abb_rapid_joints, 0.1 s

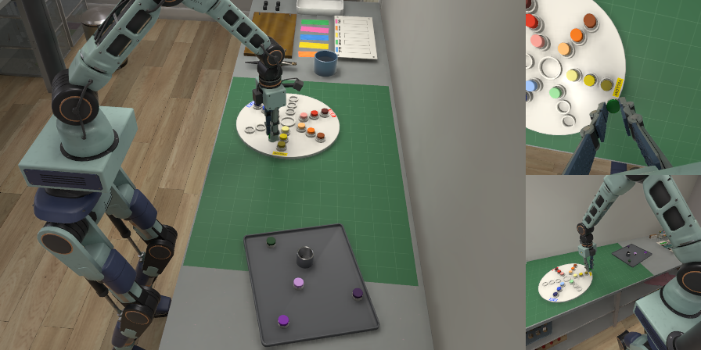R joints -23 39 6 100 -7 39 6, 495 241 915, 5 2 -100, 45 -89 0, 24. Torso joints 402. Base. Camera 585 -940 1867, -7 72 -69, 99 10 0
MoveAbsJ [-22.6,39.1,6.5,99.8,-6.8,38.6,6.1], vmax, fine, tool0;
g_MoveTo 24.3;
Set_torso [401.8];
Set_base [0.0,0.0,0.0];

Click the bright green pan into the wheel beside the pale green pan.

MoveAbsJ [-27.4,40.0,7.8,98.1,-7.7,39.3,7.5], vmax, fine, tool0;
g_MoveTo 14.7;
Set_base [0.0,-0.1,0.0];
